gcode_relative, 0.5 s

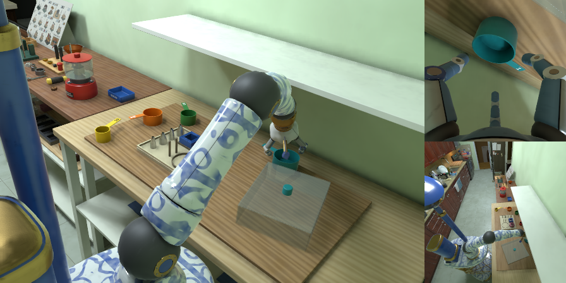R 727 119 965, 57 19 -80, -19 98 9, 103, tips 0 -60 147, 52 30 147, -52 30 146. Base. Camera -216 -367 1585, 65 55 -52, 68 -73 6

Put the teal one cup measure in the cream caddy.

G91 G1 X6.9 Y-10.0 Z-0.3 A0.1 B0.0 C0.4 S103.8
